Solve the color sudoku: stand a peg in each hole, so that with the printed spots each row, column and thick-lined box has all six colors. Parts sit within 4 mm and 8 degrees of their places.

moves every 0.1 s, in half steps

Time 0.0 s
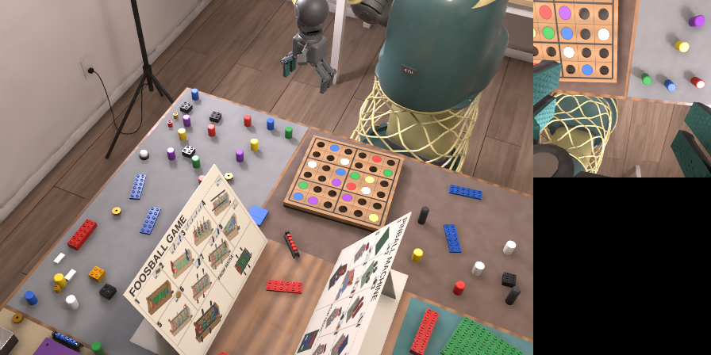C549 R527767574500600501419499558112e500689689

R500500500500500500460
R498510504500500500460
R494526512500500500460
R488550524500498500464
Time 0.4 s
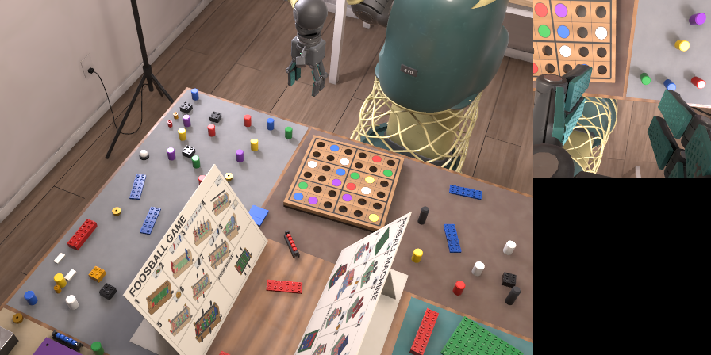C549 R526771576500600501418499558065e499689689

R482570534500492500500e470530522
R476584540500488500500e460542526
R474590540500486500500e460544526
R476592540500484500500e462544526
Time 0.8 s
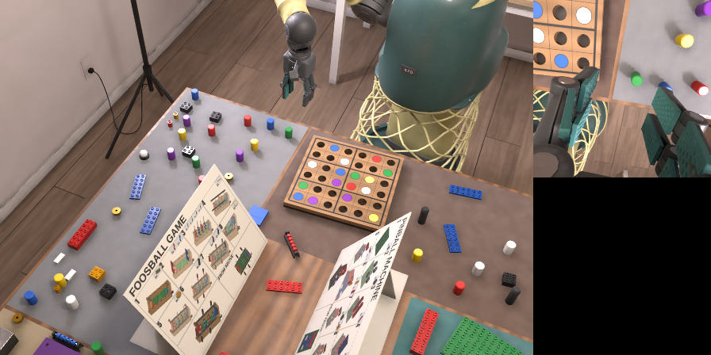C549 R521790584500600501413499550056e491698694

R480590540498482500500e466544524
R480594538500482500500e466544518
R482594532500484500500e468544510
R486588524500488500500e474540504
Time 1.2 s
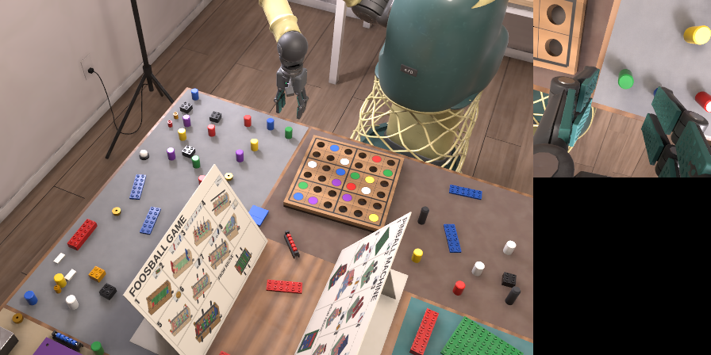C549 R516811592500600500408500538056e484707698

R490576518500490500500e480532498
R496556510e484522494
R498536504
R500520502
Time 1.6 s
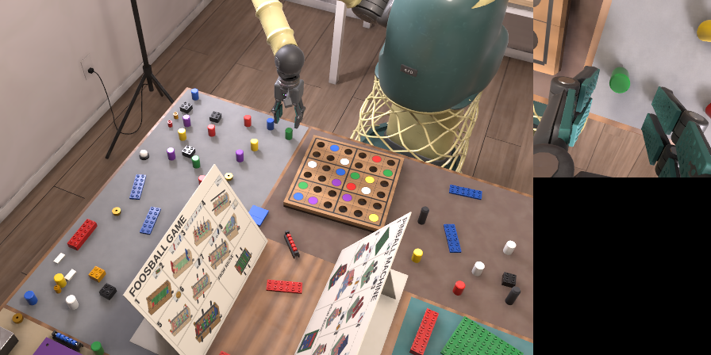C549 R515822594500600501406500535056e480713697

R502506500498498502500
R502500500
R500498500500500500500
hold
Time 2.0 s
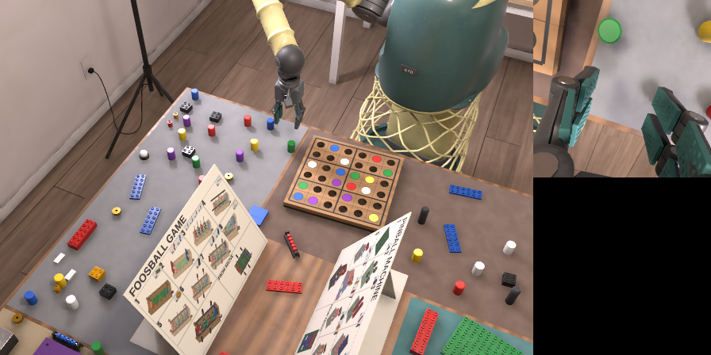C549 R515823594500600500406500535056e480713697

hold
R502500500
R502500498500502500500
R502500492500512500500
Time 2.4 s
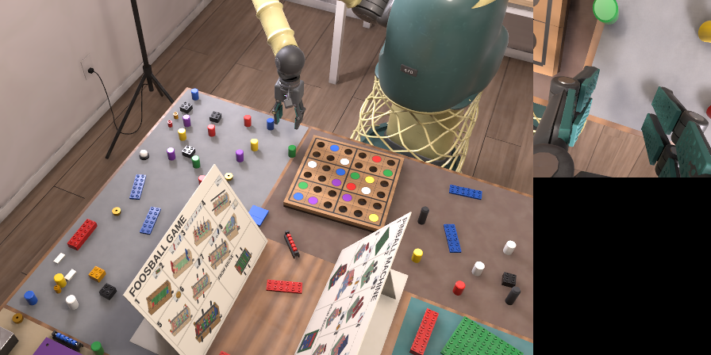C549 R515823594500600500407500536056e480713697

R502500484500526500500
R504498478500534500500e510486474
R504498478500536500500e510486474
R502500482500536500500e512484476
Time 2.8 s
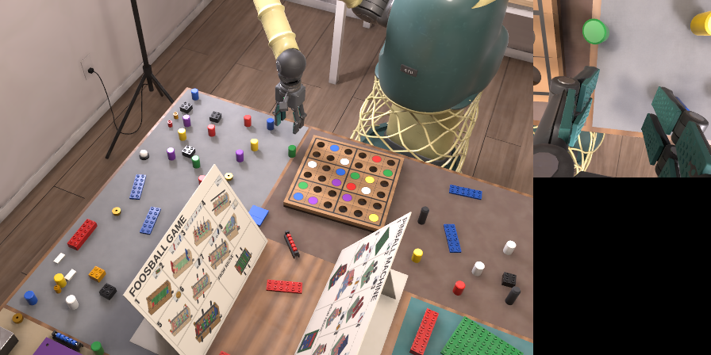C549 R516823589500600500419500559056e482710691

R502500484500536500500e512484478
R504500484500538500500e512484478
R504500482500538500500e512484478
R502498484500536500500
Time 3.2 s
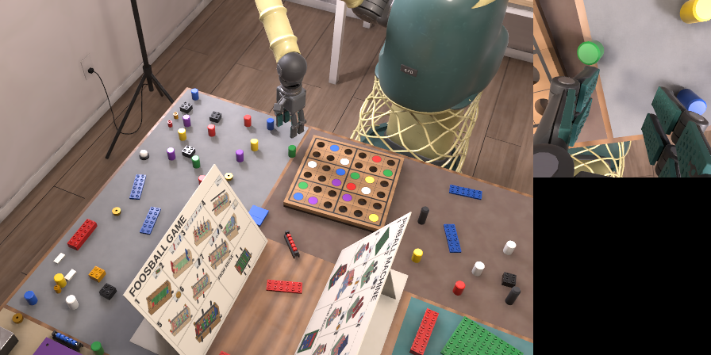C549 R516823586500600500439500579056e485706686

R502498484500536500500
R502498484500538500500
R502500484500538500500e512486480
R504500484500536500500
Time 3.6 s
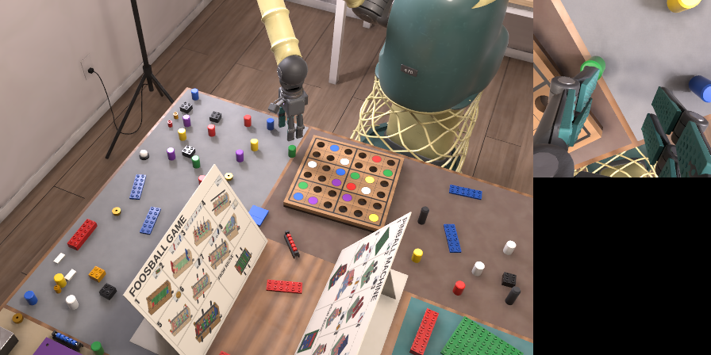C549 R517823582500600501465499594056e489702681

R502500484498536500500
R502498482498536500500
R504498482500538500500e516486478
R504500480500538500500
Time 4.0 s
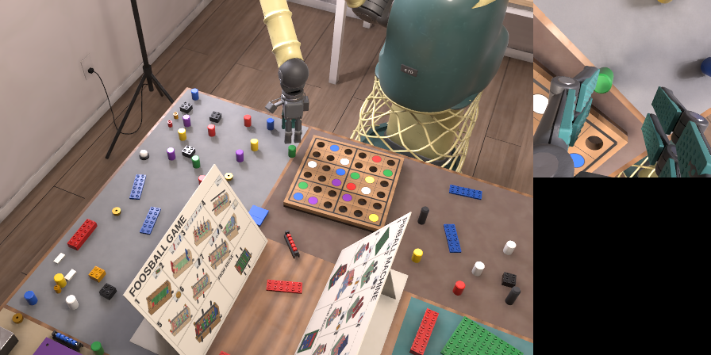C549 R517823578500600500493500600056e492698676

R504502478500536498500
R504498474500526500500
R504498474500514500500
R502500482
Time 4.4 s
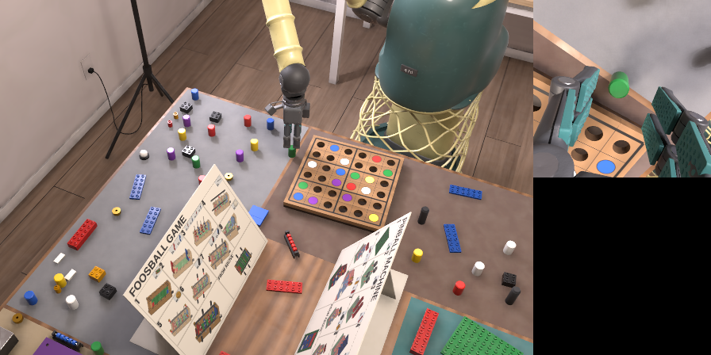C549 R518823573500600500509500600056e496696670

hold
hold
hold
R502510500500500500486
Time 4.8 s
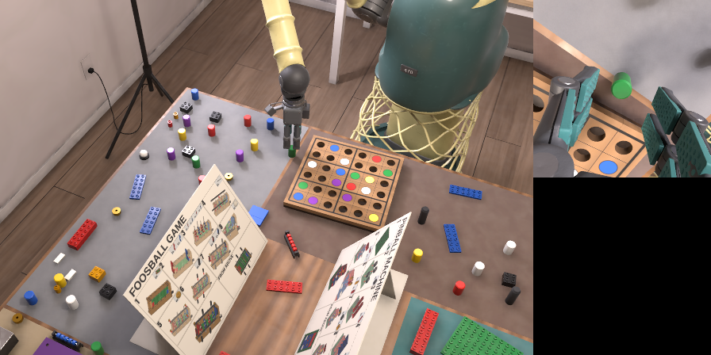C549 R518823573500600500509500600056e496696669

R502524500e494510488
R500534500e494514484
R500536500e494514482
R500532500e496512482
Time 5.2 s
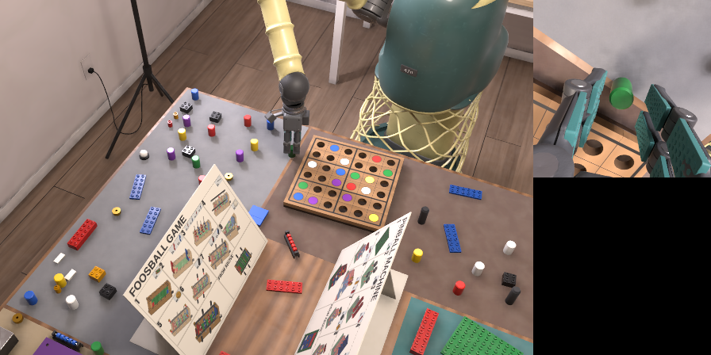C549 R518830573500600500509500600042e495699665

R500528500e498508484
R500520500e498506488
R500512500e498504494
Re500502498
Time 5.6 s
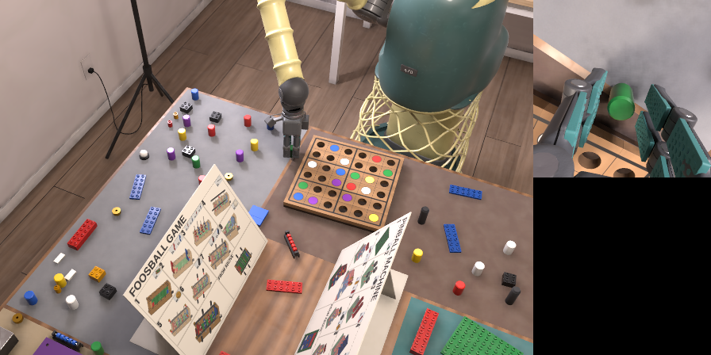C549 R518834573500600500509500600042e495700663

R502500500
R502498498500500500475
hold
R500500500
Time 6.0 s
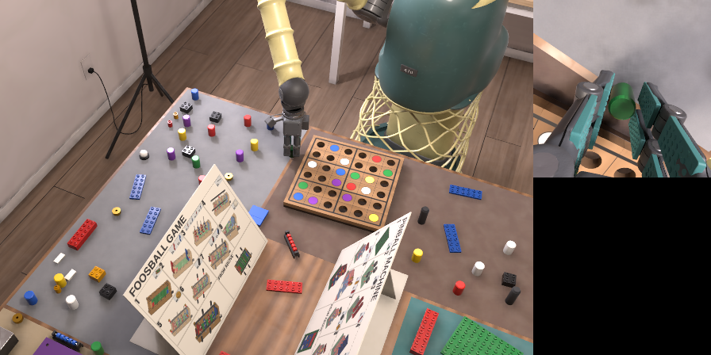C549 R518834573500600500509500600022e495700663

hold
hold
hold
R500496500500500500494
R500480500
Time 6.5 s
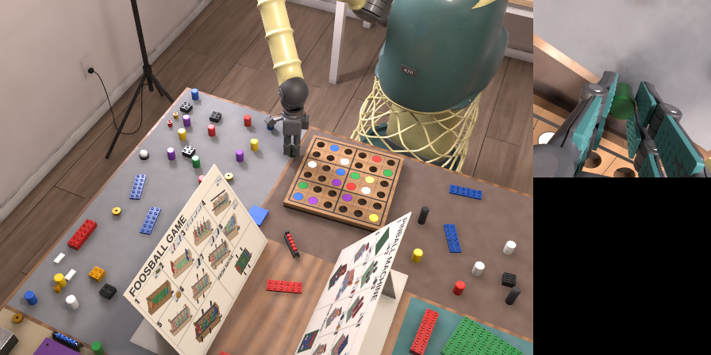C549 R518833573500600500509500600022e495700663

R502460500e504486522
R504440500500492502500e502484534
R508430500500482502500e502486538
R518436498500472500500
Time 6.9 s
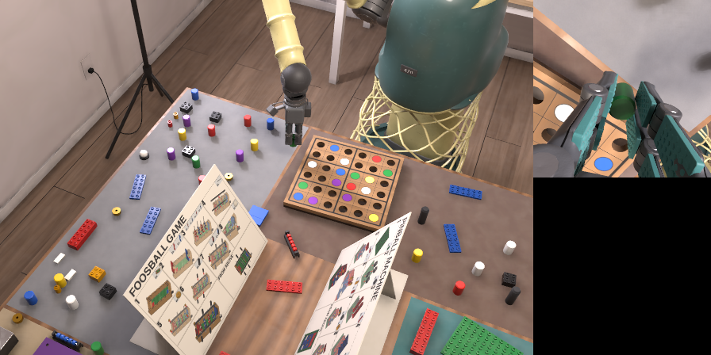C549 R519820573499600500500500600022e496697670

R528450498500466500500
R536462498500464500500
R540472498502464500500e498500502
R542482498502466500500e496504496
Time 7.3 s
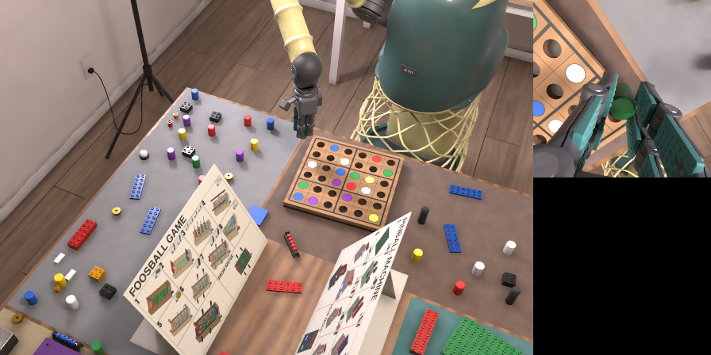C549 R527812572499600500473500596022e496695672

R544488498500466498500
R544490498500464498500
R544492498500464500500
R544496496500464500500e498506484
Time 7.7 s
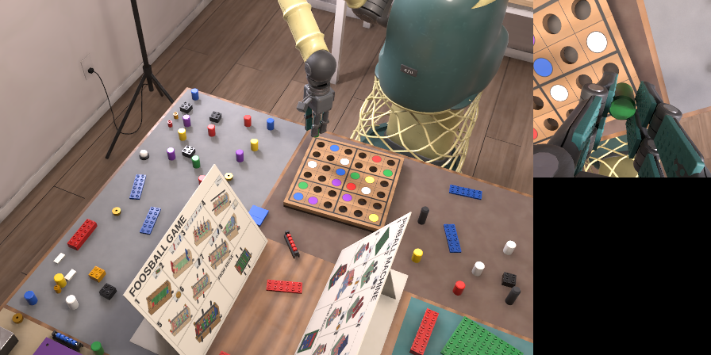C549 R536811572500600500448500585022e496696670

R544498498500464500500e496510484
R542500498500466500500e498508482
R544502498500466500500
R548504496500464500500
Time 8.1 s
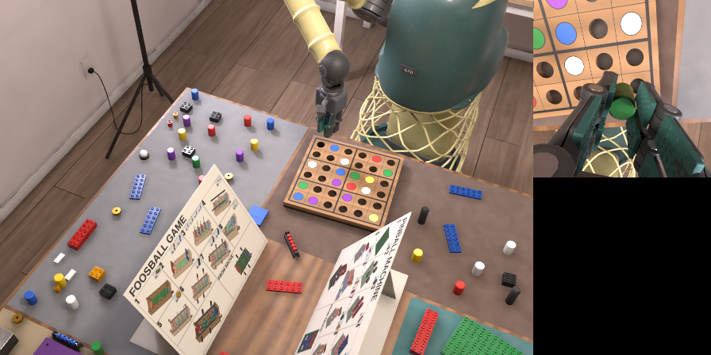C549 R546811571499600500427499568022e496697666

R548504498500464500500
R548508498500464498500e500512474
R550514498500466498500e498514468
R550524496500468500500e502512462
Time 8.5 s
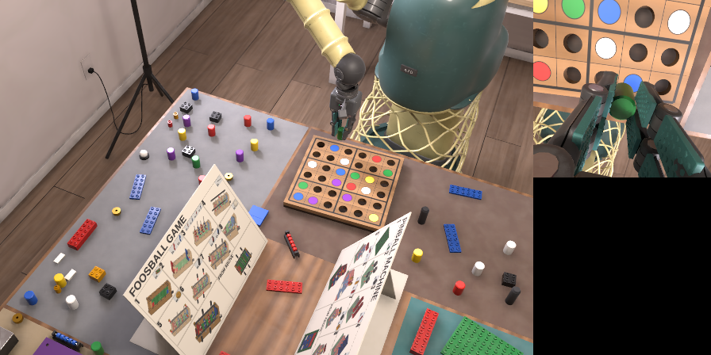C549 R557813571500600500411499546022e497699659

R548530498500470500500
R532530498500480500500
R512526500
R502514500
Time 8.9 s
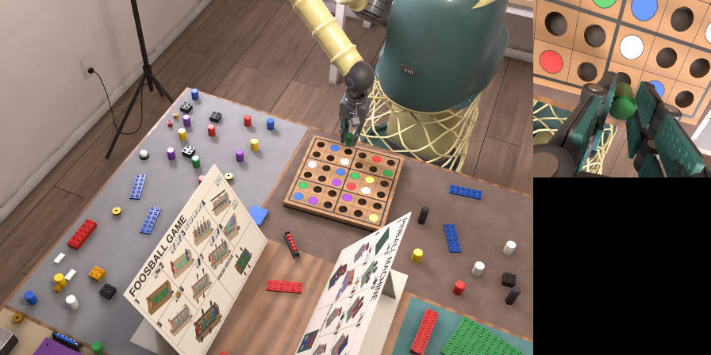C549 R562819570499600500406499535022e499700652

R500504500
hold
hold
R502510498
R502522498
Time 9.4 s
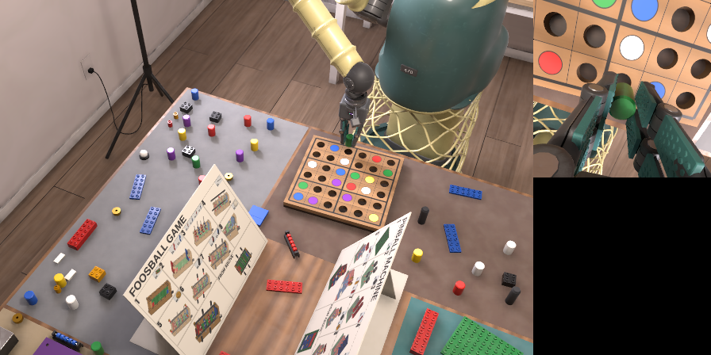C549 R562820570499600500406499535022e499701651

R502528498e494514486
R502526498
R500524500
R502518500
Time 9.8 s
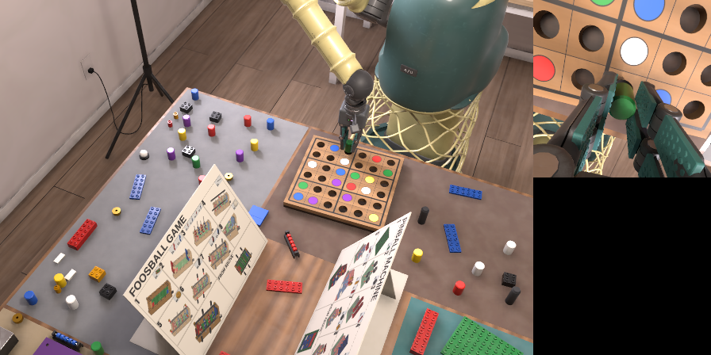C549 R562826570499600500406499535022e499703648

R500516500
R500516500
R500514500
R502512500
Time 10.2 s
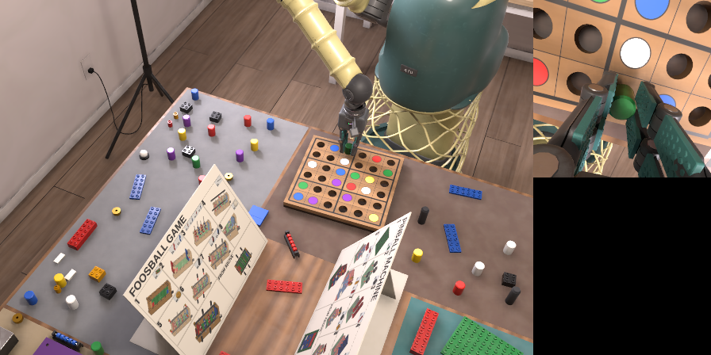C549 R562830570499600500406499535022e499704646

hold
R500502500
hold
hold
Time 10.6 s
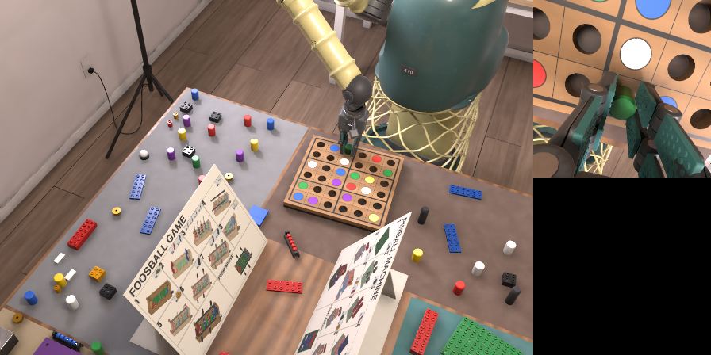C549 R562831570499600500406499535022e499704645

R500500500500500500511
hold
hold
R502500500
